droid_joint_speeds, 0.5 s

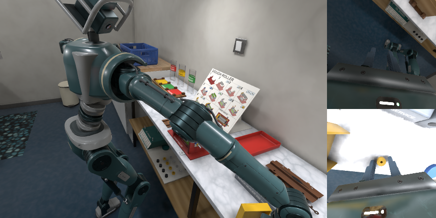R joints 92 93 -142 42 -50 49 -74, 166 -811 17, 5 -15 -99, 21 -96 16, 36. L joints 97 96 -97 139 -90 91 -130, 272 350 175, 1 0 -100, 13 -99 0, 34. Torso joints 408. Base. Camera -242 -773 597, 57 67 -48, 77 -63 4

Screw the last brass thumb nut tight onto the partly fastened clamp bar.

[0.00, 0.00, 0.00, 0.00, 0.00, 0.00, 0.00, 1.00, 0.00, 0.00, 0.00, 0.00, 0.00, 0.00, 0.00, 0.69, 0.000, 0.000, 0.000, 0.000]
